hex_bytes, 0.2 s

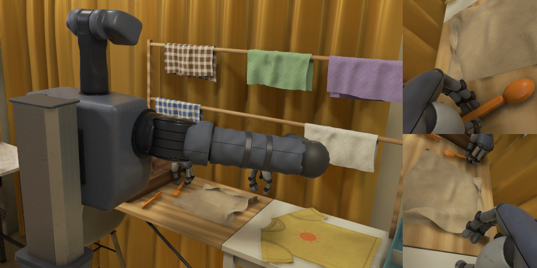R 227 568 1279, 0 100 0, -59 0 81, 32, tips 15 23 124, 24 70 125, 6 70 125, -10 40 66, -21 39 59. L -59 661 1530, 0 100 -1, -97 0 24, 10, tips 16 -36 123, 24 -60 124, 6 -61 124, -10 -43 56, -22 -42 51. Base. Camera 680, 1 28 96, 100 -4 0

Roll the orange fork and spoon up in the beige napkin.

800800800800800800AA08008008008008008008008008008008008008008008007F2809804800800800FFF800800800800800800800800800800800800800800800800800800
